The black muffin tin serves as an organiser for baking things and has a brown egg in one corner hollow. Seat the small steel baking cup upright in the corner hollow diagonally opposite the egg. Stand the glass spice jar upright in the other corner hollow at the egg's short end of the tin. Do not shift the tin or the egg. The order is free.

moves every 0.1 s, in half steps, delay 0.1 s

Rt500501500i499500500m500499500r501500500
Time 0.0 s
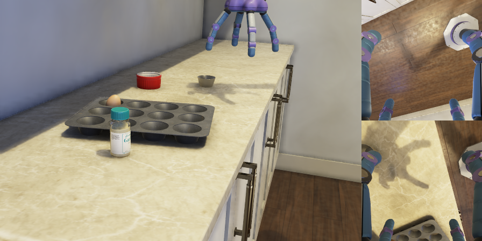C518 R546544581500600500511500401195t500390679i609500679m500609679r391500679 L581516317500600500489500599195t500610679i610500679m500390679r390500679

R497496503502500501500t500512500i488500500m500488500r512500500
R490488508503500503500
R478480519500500509500t500510500i489500500m500489500r511500500
R464476532496502518500t500506499i490500499m500490499r510500499
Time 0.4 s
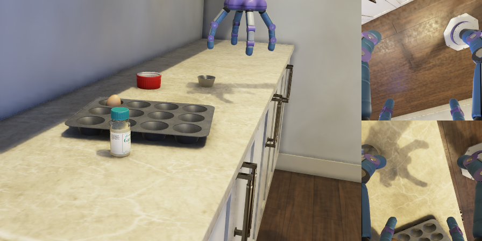C518 R543541583497600501511501401175t500402679i597500679m500597679r403500679 L581516317500600500489500599195t500610679i610500679m500390679r390500679

R455490541487504525500t500505500i489500500m500489500r511500500
R453514545478506529500t500505500i489500500m500489500r511500500
R452536542473508530500t500507500i488500500m500488500r512500500
R456548535472508527500t500508500i489500500m500489500r511500500
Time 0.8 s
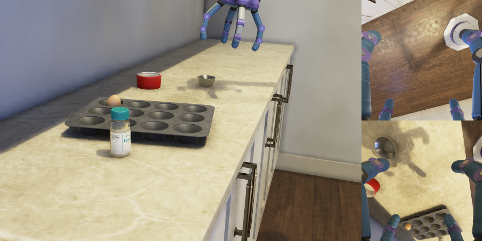C518 R533543592478597487507489401156t500409679i584500679m500584679r416500679 L581516317500600500489500599195t500610679i610500679m500390679r390500679

R460548535476506524500t500509500i489500500m500489500r511500500
R460550543478508525500t500509500i488500500m500488500r512500500
R459556556475512526500t500509500i490500500m500490500r510500500
R469546572475516526500t500509500i495500500m500495500r505500500
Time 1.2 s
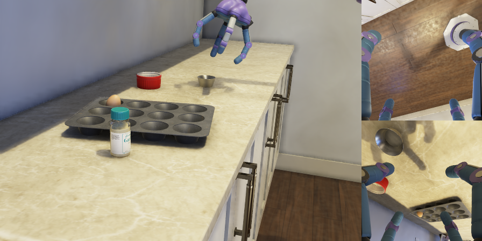C518 R525553601460587472505472404130t500421679i571500679m500571679r429500679 L581516317500600500489500599195t500610679i610500679m500390679r390500679

R489526587478518523500t500509500i497500500m500497500r503500500
R509516592480522519500t500509500
R517522583478524519500t500500499i494500500m500494500r506500500
R517526565482522516500t500501500i499500500m500499500r501500500
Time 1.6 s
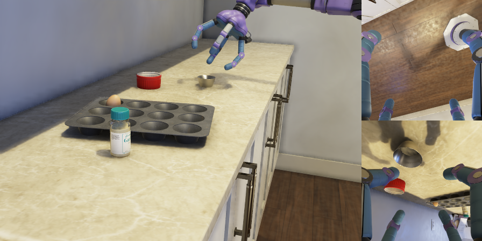C518 R525558617443575465497456410118t500430679i567500679m500567679r433500679 L581516317500600500489500599195t500610679i610500679m500390679r390500679

R512524545485520513500t500502500
R504520524490514508500i502500500
R502514514493508506500
R499508506m500501500
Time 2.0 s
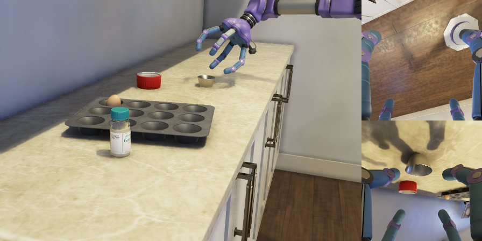C518 R526562624435567465491448415116t500432679i567500679m500567679r433500679 L581516317500600500489500599195t500610679i610500679m500390679r390500679

R499502502499502502500
hold
hold
R493508497
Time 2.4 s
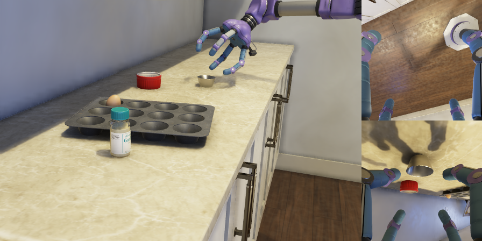C518 R526562624434567465491447415116t500432679i567500679m500567679r433500679 L581516317500600500489500599195t500610679i610500679m500390679r390500679

R484516493i499500500m500499500r501500500
R470526489t500504499i494500499m500494499r506500499
R460530486t500503500i498500500m500497500r502500500
R461530484t500504500i495500500m500495500r505500500
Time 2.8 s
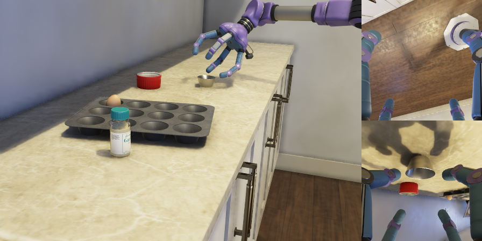C518 R521567622434566465491447416110t500435678i564500679m500564678r436500679 L581516317500600500489500599195t500610679i610500679m500390679r390500679

R469524486t500504500i496500500m500496500r504500500
R480516491t500512500i488500500m500488500r512500500
R486510496t500512500i488500500m500488500r512500500
R494506499t500511500i490500500m500490500r505500500
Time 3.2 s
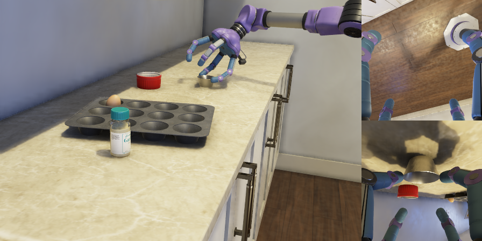C518 R516571620434567465491447415092t500443679i557502679m500555679r445500679 L581516317500600500489500599195t500610679i610500679m500390679r390500679

R498502499t500499499i497497498m500500499r500500499
Rt500501498i492495497m500498498r503500498
Rt500504498i489494497m500495498r507500498
Ri491496498
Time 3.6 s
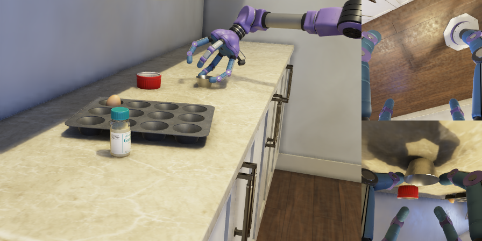C518 R515571620434567465491447415089t500442678i555502678m500550677r449500677 L581516317500600500489500599195t500610679i610500679m500390679r390500679

Rt500510499i489496498m500493499r508500499
R500498500i490495498r505500499
R499492497t500507499i491494499m500498500r502500500
R499484493i492492499m500501501r499500501
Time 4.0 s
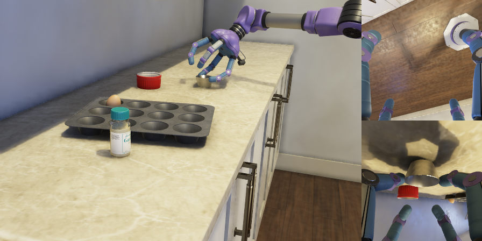C518 R515571620434567465491447415080t500445679i554504678m500544676r456500676 L581516317500600500489500599195t500610679i610500679m500390679r390500679

R498474479t500505499i492492499r498500501
R497468463500498500500i493492498m500502500r498500500
R492468439500496500500t500505499m500502500
R491472423500494500500i493493498r498500500
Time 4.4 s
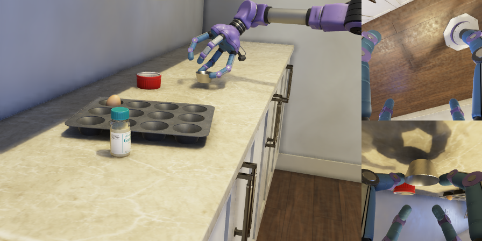C518 R514565612434567465492448415083t500444679i555503679m500546677r454500677 L581516317500600500489500599195t500610679i610500679m500390679r390500679

R491476408500492500500
R489478398500490500500
R489484394498488499500t500505499
R489486394497488501500m500501500
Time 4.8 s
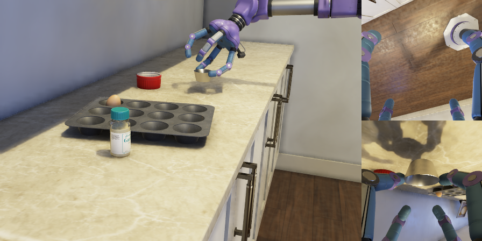C518 R512560591437567461497448415083t500444679i555502678m500547677r453500677 L581516317500600500489500599195t500610679i610500679m500390679r390500679

R488488396499486502500
R488490396500486500500
R488492396498486499500
R488492396497484501500
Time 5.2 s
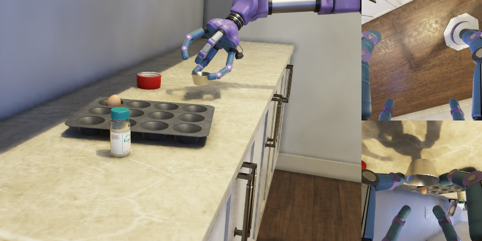C518 R509559569441567455505448415084t500444679i555502678m500548677r453500677 L581516317500600500489500599195t500610679i610500679m500390679r390500679

R487494398499484502500
R486496397500484500500
R486496395500484500500
R486498395500484500500
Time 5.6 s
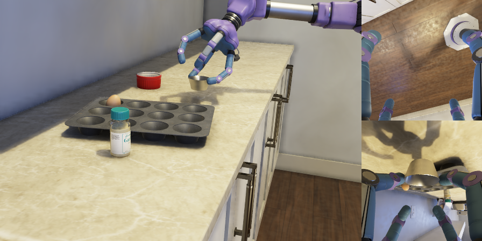C518 R507557547446567449515448416084t500444679i555502678m500548677r453500677 L581516317500600500489500599195t500610679i610500679m500390679r390500679

R488500396498484499500
R486500395498484499500
R486500397500484500500
R486500395500484500500
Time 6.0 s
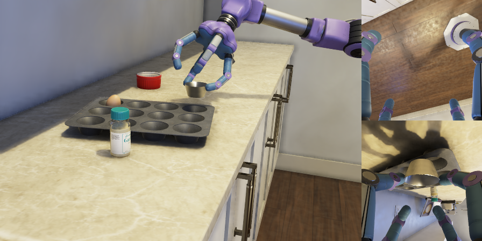C518 R504557524453567443524447418084t500444679i555502678m500548677r453500677 L581516317500600500489500599195t500610679i610500679m500390679r390500679

R488502396500486500500
R489504394500488500500
R487506393500488500500
R486506395500488500500
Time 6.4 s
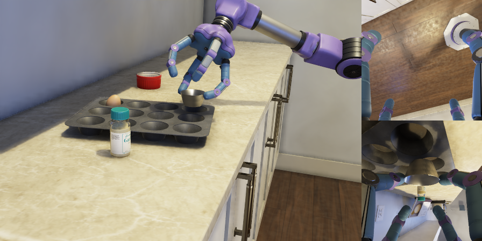C518 R502558502458567438532447421084t500444679i555502678m500548677r453500677 L581516317500600500489500599195t500610679i610500679m500390679r390500679

R487506399500490500500
R489506405500492500500
R492508417
R493508433500496500500
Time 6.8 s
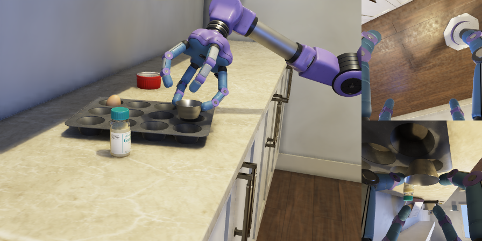C518 R499560482462567436537448423084t500444679i555502678m500548677r453500677 L581516317500600500489500599195t500610679i610500679m500390679r390500679

R496508456
R497506472
R500504487
R500500496
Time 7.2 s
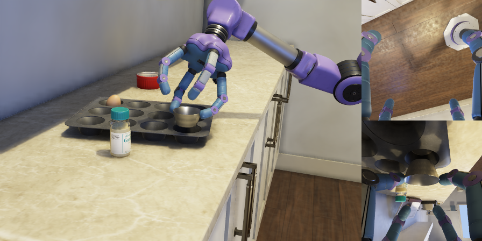C518 R499561474463567436538448424084t500444679i555502678m500548677r453500677 L581516317500600500489500599195t500610679i610500679m500390679r390500679

hold
hold
R499506502
R499514502
R501522503
